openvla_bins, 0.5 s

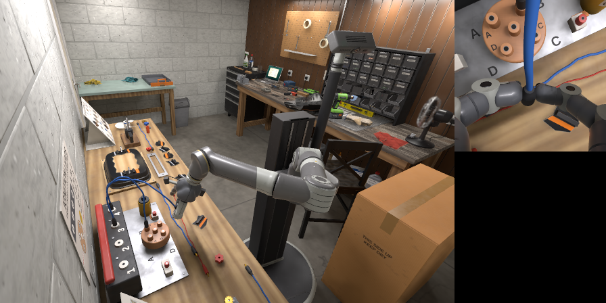R -211 243 973, -46 76 46, -4 -53 85, 10, tips 0 -19 157, 30 96 176, 0 14 159, -30 108 171. Base. Camera 867, 5 -87 -49

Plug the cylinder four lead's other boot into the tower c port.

80 132 137 121 84 183 0 128 128 128 128 128 128 128 128 128 128 128 128 128 128 128
